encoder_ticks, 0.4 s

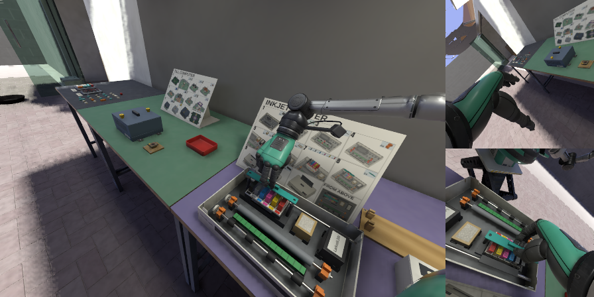R joints -30 121 29 97 149 -80 -103, 427 -290 112, -3 -1 -100, -44 90 0, 3, tips 15 37 124, 23 55 125, 6 56 124, -10 43 56, -22 42 51. L joints 77 69 -18 104 68 -89 20, 532 395 375, 34 1 -94, -94 -1 -34, 96, tips 15 12 123, 21 -106 124, 4 -106 125, -13 -107 122, -28 -104 102. Torso joints 196. Base. Camera 170 -30 439, 77 -30 -56, -32 -94 6
1711,3423,2374,3153,3746,1135,875,3,15,37,124,23,55,125,6,56,124,-10,43,56,-22,42,51,2927,2837,1844,3236,2819,1040,2275,96,15,12,123,21,-106,124,4,-106,125,-13,-107,122,-28,-104,102,196,0,0,2048

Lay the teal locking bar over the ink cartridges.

1703,3427,2375,3149,3748,1134,872,0,18,53,119,22,47,122,6,50,121,-10,43,56,-22,42,51,2928,2837,1844,3235,2819,1040,2275,96,15,12,123,21,-106,124,4,-106,125,-13,-107,122,-28,-104,102,196,0,0,2048
